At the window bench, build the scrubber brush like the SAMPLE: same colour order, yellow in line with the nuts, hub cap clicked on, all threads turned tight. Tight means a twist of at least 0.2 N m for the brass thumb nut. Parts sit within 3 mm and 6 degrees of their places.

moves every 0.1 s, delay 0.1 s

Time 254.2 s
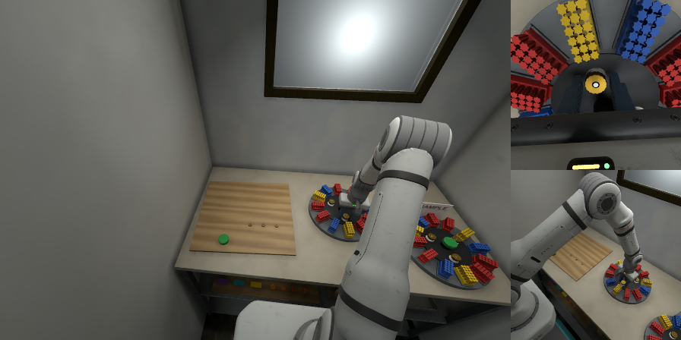C543 R602691380500600500403500524035e577557331

R500500500500451500500
R500500500500441500500
R500499500500440501500
R500499500500440501500
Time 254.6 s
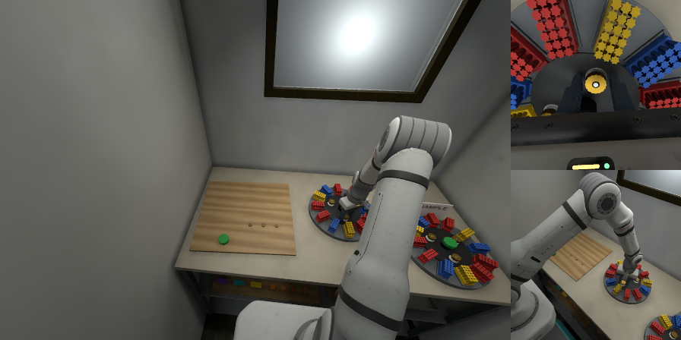C543 R602691380500600500409500458035e577557331

R500500500500440500500
R500500499500440500500
R499500499500440500500
R500500500500440500500
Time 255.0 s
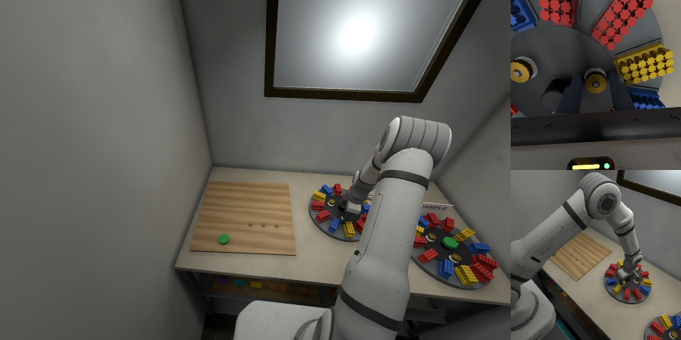C543 R602691380500600500475500403035e577557331

R500500500500440500500
R500500500500440500500
R500499500500440500500
R500499500500440500500
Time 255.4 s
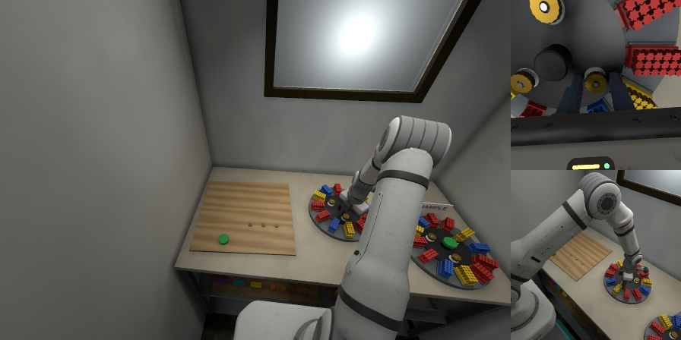C543 R602691380500600500559500419035e577557331

R500500500500440500500
R500500500500440500500
R500500500500440500500
R500500500500440500500
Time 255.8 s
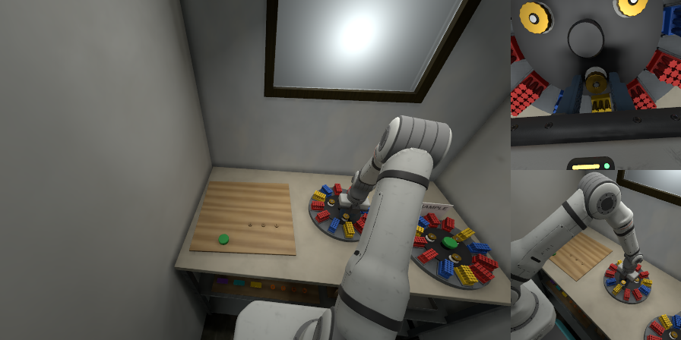C543 R602691380500600500600500494035e577557331

R500500500500440500500
R500500500500440500500
R500499499500440500500
R500499499500440500500
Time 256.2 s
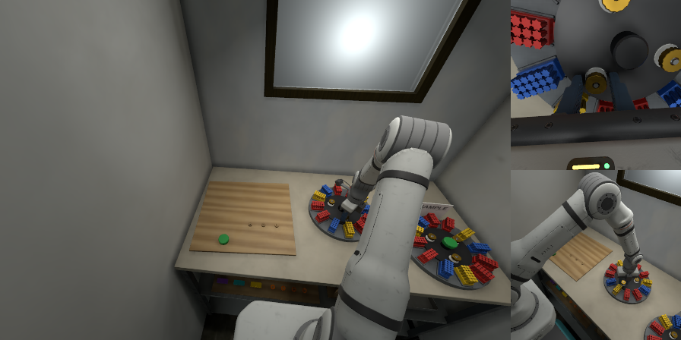C543 R602691380500600500568500574035e577557331

R500500500500440500500
R500500500500440500500
R500500500500442500500
R500499500500453500500
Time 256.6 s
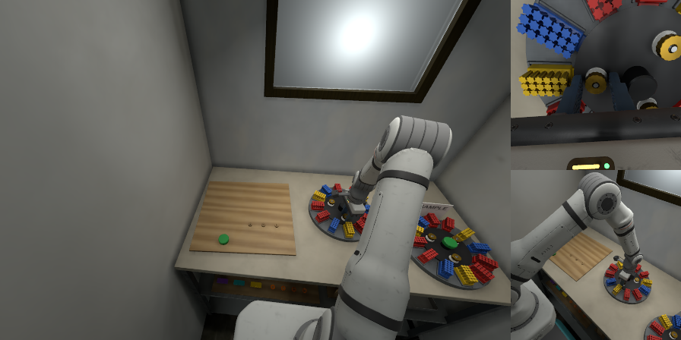C543 R602691380500600500486500599035e577557331

R500500500500467500485
R500500500500483500500
hold
hold
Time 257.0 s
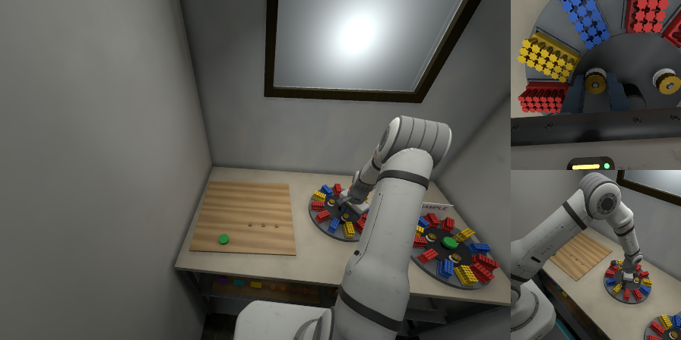C543 R602691380500600500448500585025e577557331

hold
hold
R500499500501500500492
hold
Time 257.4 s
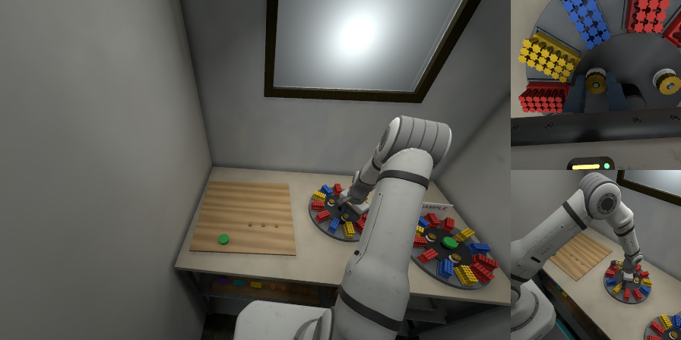C543 R602691380500600500448500585025e577557331

hold
hold
hold
hold
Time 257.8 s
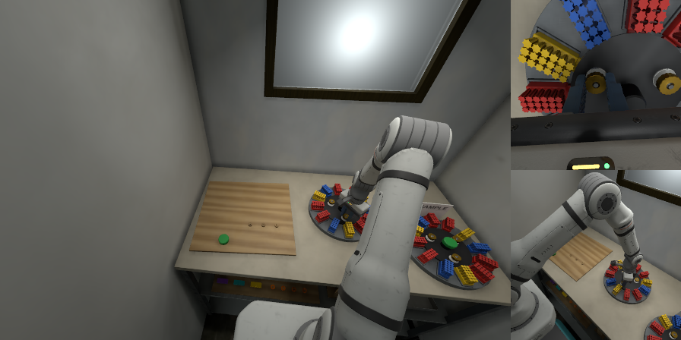C543 R602691380500600500448500585025e577557331

hold
R500499500500500500500
hold
hold
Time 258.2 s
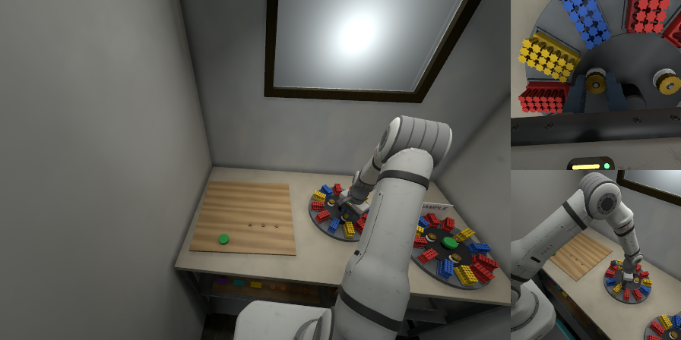C543 R602691380500600500448500585025e577557331

R500499500500525500500
R500499500500549500500
R500499500500559500500
R500499500500560500500
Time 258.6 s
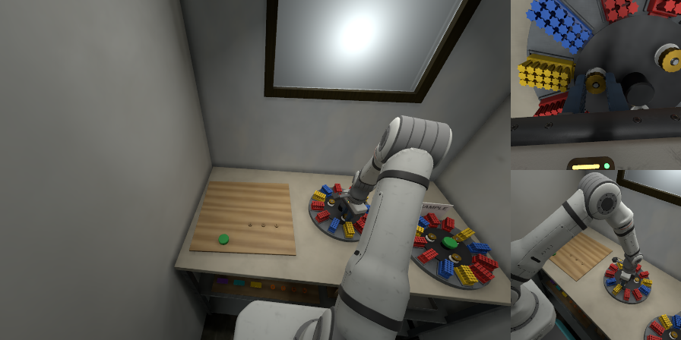C543 R602691380500600500491500600025e577557331

R500499500500560500500
R500499500500560500500
R500499500500560500500
R500499500500560500500
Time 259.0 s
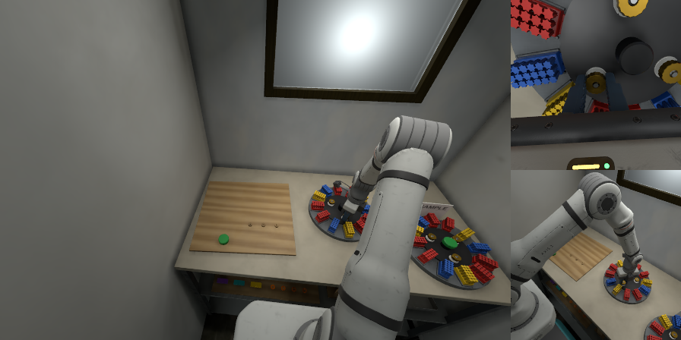C543 R602691380500600500571500570025e577557331

R500499500500560500500
R500499500500560500500
R500499499500560500500
R499499499500560500500
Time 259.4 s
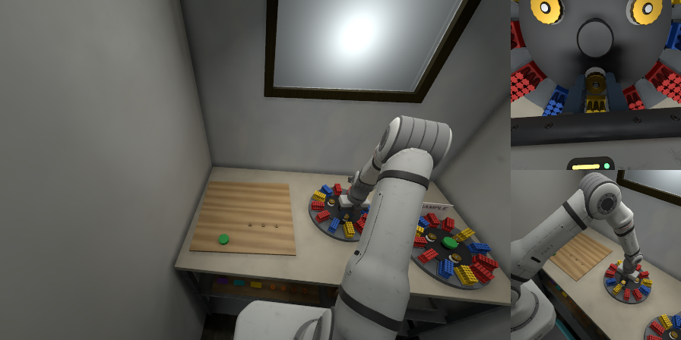C543 R602691380500600500599500490025e577557331

R499499499500560500500
R499499500500560500500
R499499500500560500500
R499499500500560501500
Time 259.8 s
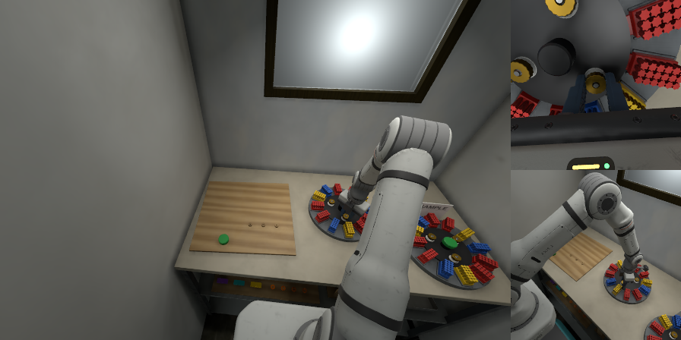C543 R602691380500600500555500417025e577557331

R499499500500561501500
R499499500500561500500
R499499500500560500500
R499499500500560500500
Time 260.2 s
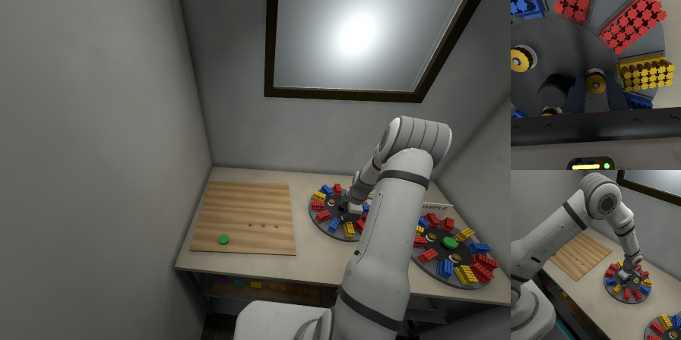C543 R602691380500600500470500405025e577557331

R499499500500560500500
R499499500500560500500
R499499500500560500500
R499499500500558500500
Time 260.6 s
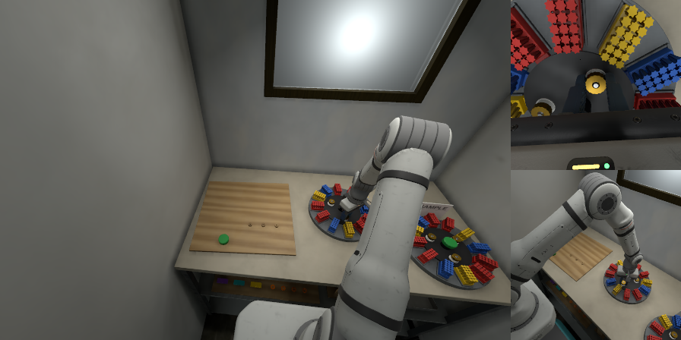C543 R602691380500600500407500462025e577557331

R499499500500547500500
R499499501500533500510
R499499501500517500500
R500499500
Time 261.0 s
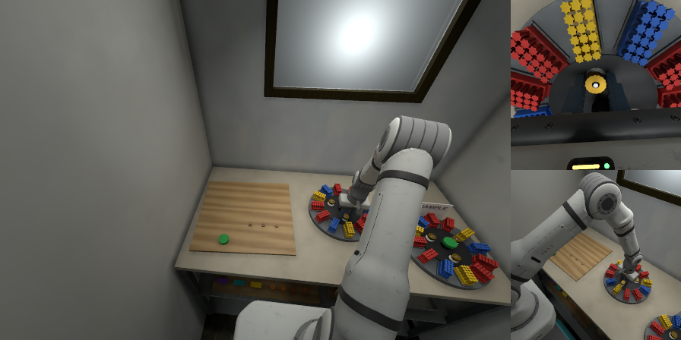C543 R602691380500600500403500522032e577557331

hold
hold
hold
hold
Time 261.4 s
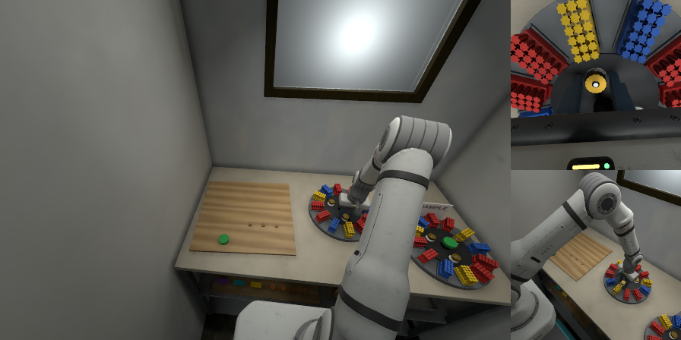C543 R602691380500600500403500524035e577557331

hold
hold
hold
hold
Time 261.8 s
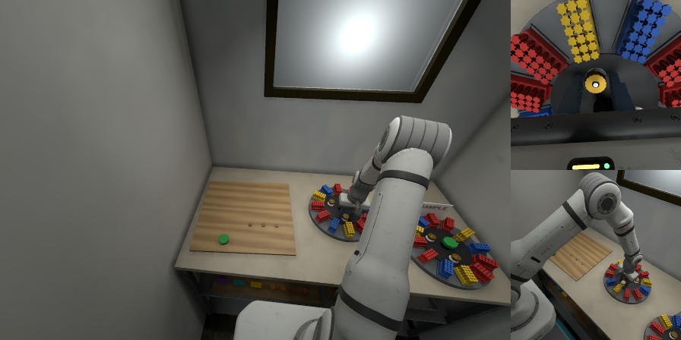C543 R602691380500600500403500524035e577557331

R500500500500476500500
R500500500500451500500
R500500500500440500500
R500500500500439500500
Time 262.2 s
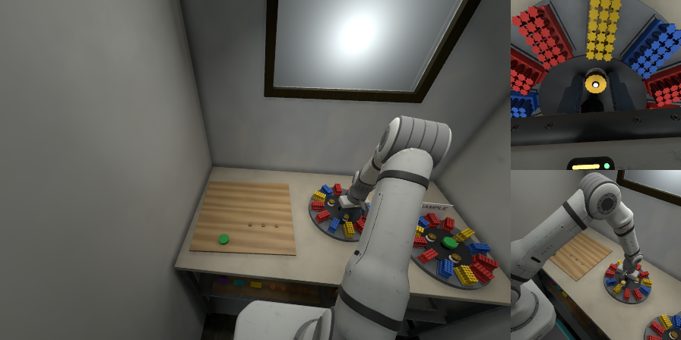C543 R602691380500600500402500478035e577557331

R500500499500439500500
R500500499500439501500
R500499500500439501500
R500500500500439500500
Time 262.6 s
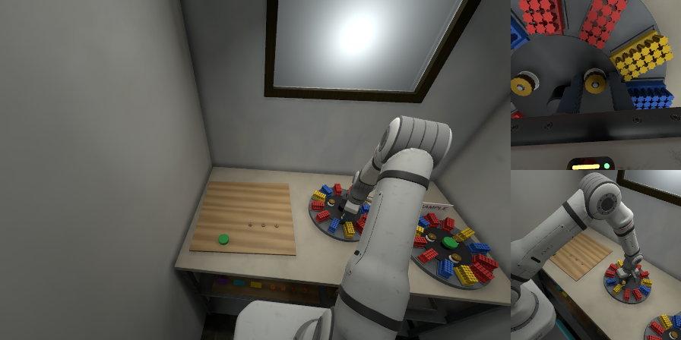C543 R602691380500600500456500410035e577557331

R500500500500439500500
R500500500500439500500
R500499500500439500500
R500499500500439500500
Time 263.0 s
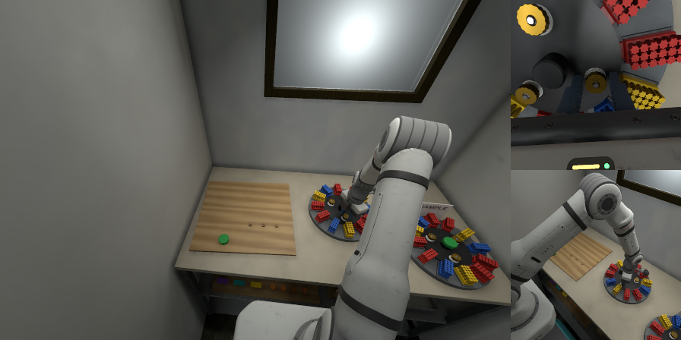C543 R602691380500600500543500410035e577557331

R500500500500439500500
R500500500500439500500
R500500499500439500500
R500499500500440500500
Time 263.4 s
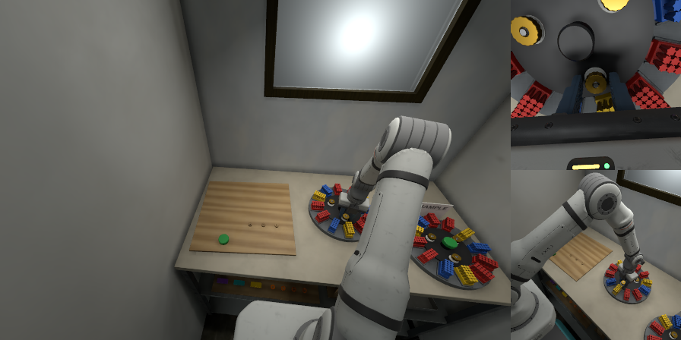C543 R602691380500600500597500477035e577557331

R500500500500445500500
R500500500500454500485
R500500499500472500500
hold
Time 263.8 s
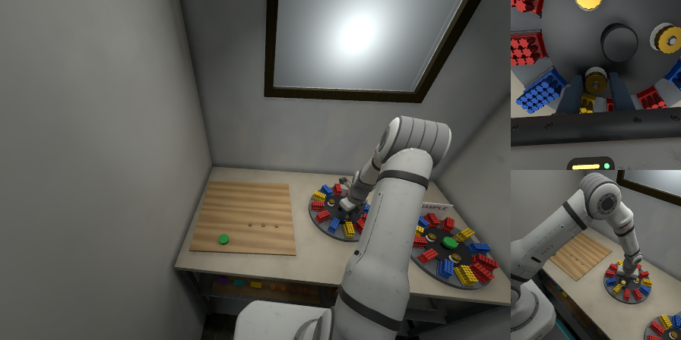C543 R602691380500600500587500549030e577557331

hold
hold
hold
R499500500500525500492
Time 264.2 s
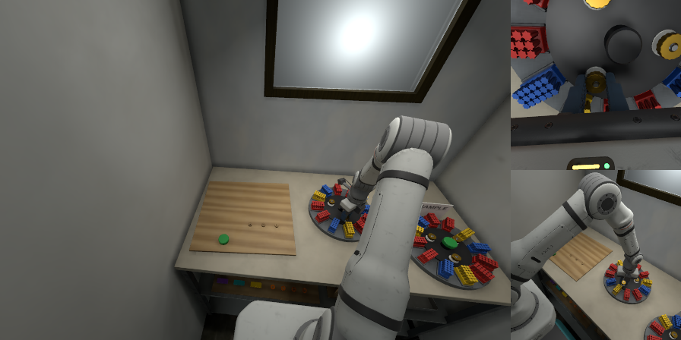C543 R602691380500600500586500552025e577557331

R499500500500549500500
R499500500500559500500
R499500500500560500500
R500500500500560500500
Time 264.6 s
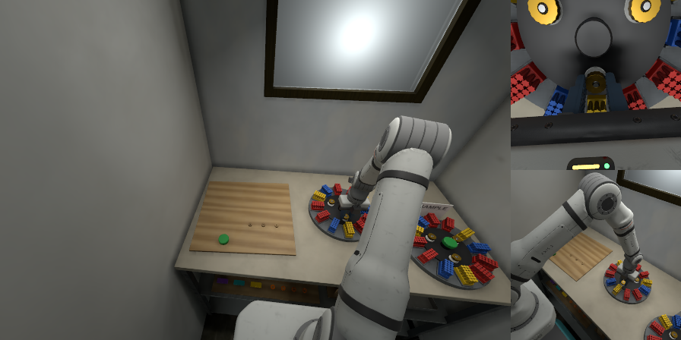C543 R602691380500600500599500487025e577557331

R500500500500560500500
R500500500500560500500
R500500500500561500500
R500500500500561500500
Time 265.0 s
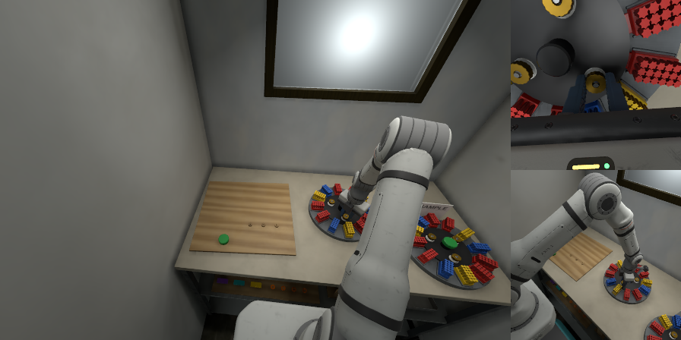C543 R602691380500600500553500415025e577557331

R500500500500560500500
R500500500500560500500
R500500500500560500500
R500500500500560500500
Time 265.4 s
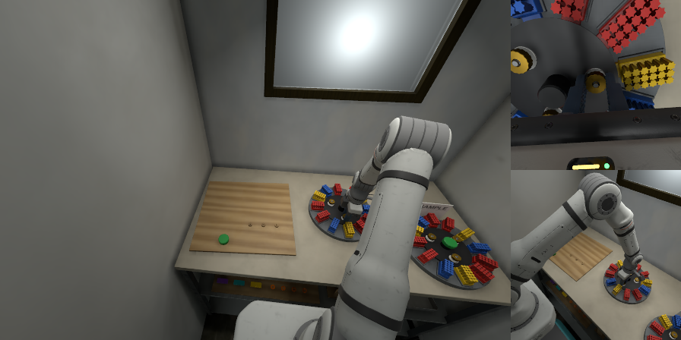C543 R602691380500600500467500405025e577557331

R500500500500558500500
R500500500500547500500
R500500500500533500500
R500500500500517500500
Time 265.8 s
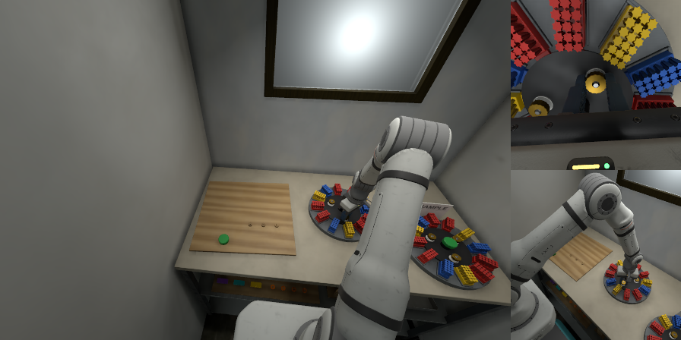C543 R602691380500600500412500453025e577557331

R500500500500506500500
hold
hold
R500500500500516500500
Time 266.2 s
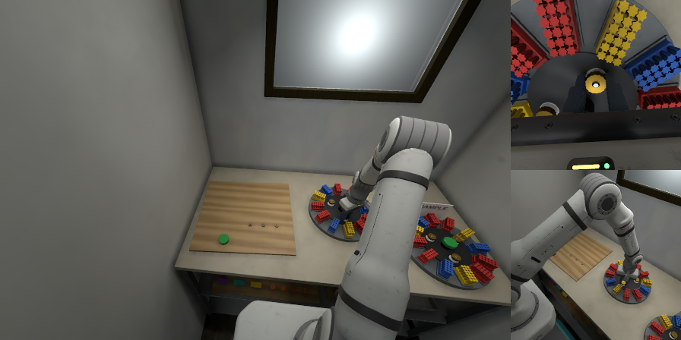C543 R602691380500600500408500462025e577557331

R500500500500530500500
R500500500500529500500
R500500499500520500500
R500500499500511500500
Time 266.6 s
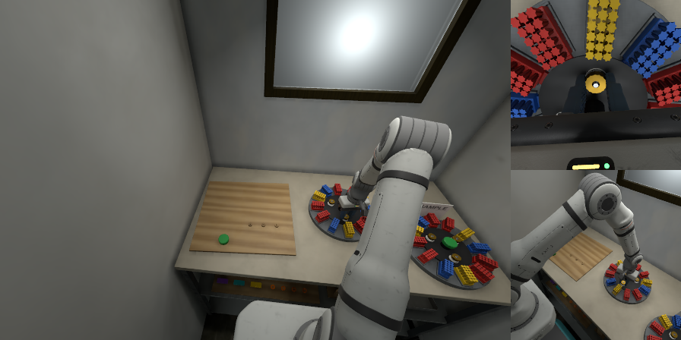C543 R602691380500600500400500494025e577557331

hold
hold
R499500500500501500512
hold
